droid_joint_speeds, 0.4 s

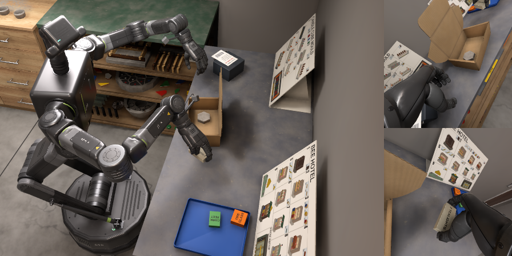R joints 103 40 -92 100 57 -100 98, 557 -234 114, 6 -5 -100, 74 -67 7, 76, tips 15 3 124, 23 96 127, 6 93 125, -10 42 56, -22 41 51. L joints 75 52 -47 98 81 -81 0, 526 235 136, 0 0 -100, -76 65 0, 44, tips 15 -17 124, 21 -76 126, 4 -77 125, -12 -77 122, -28 -79 109. Torso joints 267. Base. Camera 573 -1115 1250, -3 66 -75, 100 3 -2

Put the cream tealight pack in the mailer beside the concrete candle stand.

[0.02, -0.25, -0.02, 0.02, -0.02, 0.32, -0.31, 0.36, 0.000, 0.000, 0.000, 0.000, 0.000, 0.000, 0.000, 0.000, 0.000, 0.000, 0.000, 0.000, 0.000, 0.000, 0.000, -0.01, 0.00, 0.00, 0.00, 0.00, 0.01, 0.00, 0.54, 0.000, 0.000, 0.000, 0.000, 0.000, 0.000, 0.000, 0.000, 0.000, 0.000, 0.000, 0.000, 0.000, 0.000, 0.000, 0.005, 0.000, 0.000, 0.000]
